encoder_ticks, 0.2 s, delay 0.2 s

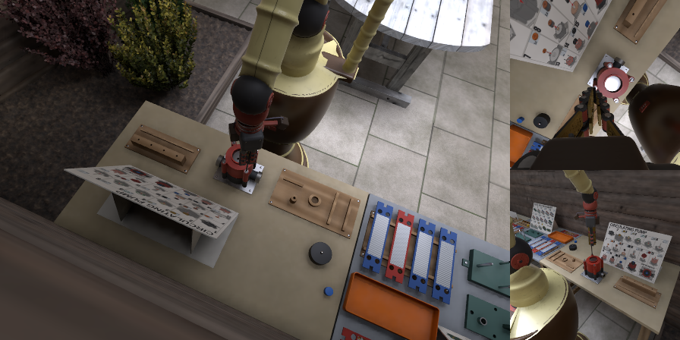R joints 0 -4 34 110 2 41 55, 466 10 1020, 0 2 -100, -83 -57 -1, 4. Torso joints 257. Base. Camera 827 124 1756, -41 -9 -91, -39 92 8
2043,2005,2429,3295,2067,2509,2672,4,257,0,0,2048

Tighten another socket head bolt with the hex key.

2041,1995,2430,3310,2063,2496,3317,0,257,0,0,2048
